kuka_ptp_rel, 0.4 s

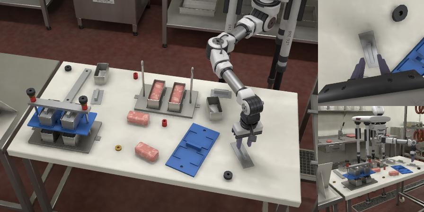R joints 37 91 -92 71 -88 89 7, 866 -17 866, -1 -1 -100, 46 -89 0, 36. Torso joints 610. Base. Camera 2009 -109 2140, -70 -16 -69, -22 98 -1

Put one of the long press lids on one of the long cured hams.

PTP_REL {A1 0.35, A2 -1.67, A3 -1.28, A4 0.76, A5 -1.58, A6 -2.36, A7 -0.03}
